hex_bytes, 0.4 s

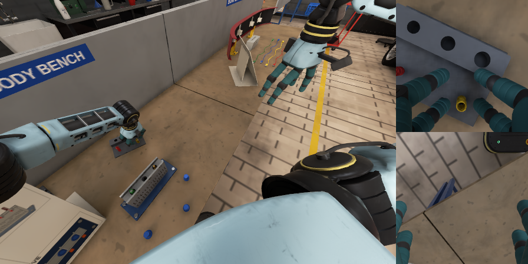R 259 241 345, 0 100 0, -90 0 -45, 112, tips 19 -66 131, 19 66 131, -19 66 131, -19 -66 131. L -315 532 376, -29 94 19, 55 0 84, 25, tips 19 20 131, 19 -21 131, -19 -21 131, -19 21 131. Base. Camera 569, 0 79 61, 100 0 0

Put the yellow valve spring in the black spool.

8008008008008008000008008008008008008008008008008008008008088008017F57E77FDF2780079D80180085C80180083D8008007B4800800800800
